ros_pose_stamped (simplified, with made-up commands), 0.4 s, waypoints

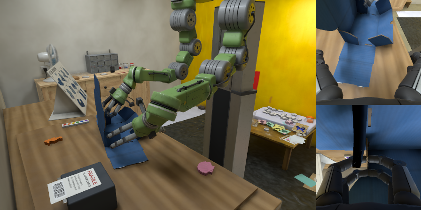R 583 -81 69, 71 0 -71, 0 100 1, 0, tips 18 -9 130, 18 5 130, -18 4 129, -18 -6 129. L 514 210 87, 7 -74 -67, -99 -10 1, 126, tips 18 100 127, 18 -103 129, -18 -102 128, -18 102 129. Base. Camera 719 849 442, -39 -86 -34, -91 42 -2
right_pose: {position: {x: 0.5831, y: -0.0809, z: 0.0693}, orientation: {x: 0.002, y: 0.924, z: 0.003, w: 0.383}}
right_gripper: {position: 0.0000}
right_thumb: {thumb_x: 0.0178, thumb_y: -0.0086, thumb_z: 0.1302}
right_index: {index_x: 0.0184, index_y: 0.0052, index_z: 0.1303}
right_middle: {middle_x: -0.0184, middle_y: 0.0039, middle_z: 0.1292}
right_ring: {ring_x: -0.0184, ring_y: -0.0061, ring_z: 0.1294}
left_pose: {position: {x: 0.5142, y: 0.2099, z: 0.0871}, orientation: {x: 0.678, y: -0.611, z: 0.301, w: 0.275}}
left_gripper: {position: 0.1261}
left_thumb: {thumb_x: 0.0183, thumb_y: 0.1004, thumb_z: 0.1274}
left_index: {index_x: 0.0184, index_y: -0.1026, index_z: 0.1286}
left_middle: {middle_x: -0.0184, middle_y: -0.1023, middle_z: 0.1285}
left_ring: {ring_x: -0.0184, ring_y: 0.1022, ring_z: 0.1286}
base: {forward: 0.0000, left: 0.0000, turn_left: 0.000}

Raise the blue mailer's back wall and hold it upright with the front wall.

right_pose: {position: {x: 0.5816, y: -0.0815, z: 0.0638}, orientation: {x: 0.000, y: 0.925, z: 0.003, w: 0.379}}
right_thumb: {thumb_x: 0.0188, thumb_y: 0.0074, thumb_z: 0.1184}
right_index: {index_x: 0.0184, index_y: -0.0198, index_z: 0.1103}
right_middle: {middle_x: -0.0184, middle_y: -0.0172, middle_z: 0.1113}
right_ring: {ring_x: -0.0184, ring_y: 0.0139, ring_z: 0.1124}
left_pose: {position: {x: 0.5149, y: 0.1876, z: 0.0471}, orientation: {x: 0.680, y: -0.584, z: 0.340, w: 0.284}}
left_thumb: {thumb_x: 0.0183, thumb_y: 0.1006, thumb_z: 0.1273}
left_index: {index_x: 0.0184, index_y: -0.1028, index_z: 0.1285}
left_middle: {middle_x: -0.0184, middle_y: -0.1029, middle_z: 0.1279}
left_ring: {ring_x: -0.0184, ring_y: 0.1019, ring_z: 0.1279}
base: {forward: -0.0002, left: -0.0007, turn_left: 0.000}
